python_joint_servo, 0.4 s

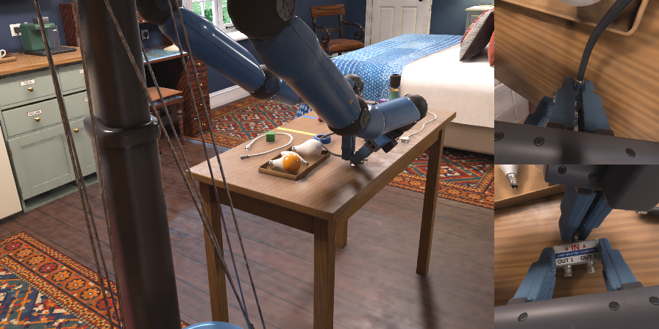R joints -12 40 47 40 -93 82, 597 37 33, -22 61 -76, 94 33 0, 54. L joints -6 43 43 24 -106 -59, 585 76 25, -37 -35 -86, 83 29 -47, 11. Torso joints 628. Base. Camera -383 -887 559, 49 78 -38, 84 -55 -5
right.servo_j([-0.202, 0.700, 0.812, 0.697, -1.615, 1.432])
right.gripper.move(0.054)
left.servo_j([-0.104, 0.757, 0.753, 0.414, -1.851, -1.029])
left.gripper.move(0.011)
torso.move(0.628)
base.move(0.000, 0.000, 0.000)

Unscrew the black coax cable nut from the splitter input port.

right.servo_j([-0.202, 0.699, 0.815, 0.692, -1.615, 1.433])
right.gripper.move(0.044)
left.servo_j([-0.105, 0.756, 0.757, 0.407, -1.855, -1.027])
left.gripper.move(0.026)
